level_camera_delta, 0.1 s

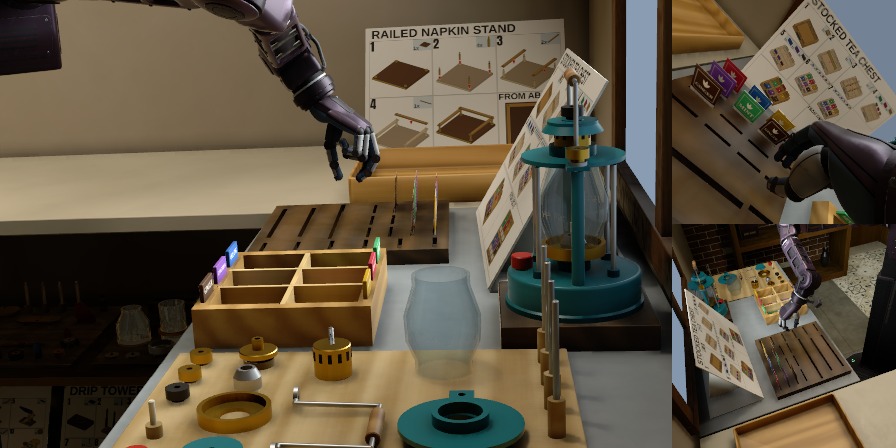R 1 326 1619, -8 100 -5, 99 8 -11, 19, tips 13 23 105, 20 55 105, 5 55 105, -8 34 55, -18 32 50. Base. Camera 1263, -1 24 97, 100 6 0

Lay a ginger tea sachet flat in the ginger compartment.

R525500554499499500501t500500500i500500500m500500500r500500500l500500500 B500500500
